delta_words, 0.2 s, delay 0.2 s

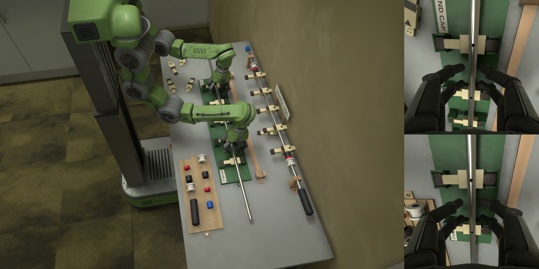R 127 1175 735, -10 100 -2, 98 10 17, 29, tips 18 -23 146, 18 23 146, -18 23 146, -18 -22 146. L 69 1175 1079, -10 99 -2, 98 11 16, 25, tips 19 21 147, 18 -21 146, -18 -20 146, -18 21 146. Base. Camera 1231, -1 82 57, 100 1 0

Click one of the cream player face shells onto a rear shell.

R right 38 up 30 away 21 tipnear 4 ccw 21 tipright 10 open 10t500495501i500506501m500506501r500494501 L left 1 up 69 tipaway 0 open 1t500500500i500500500m500500500r500500500
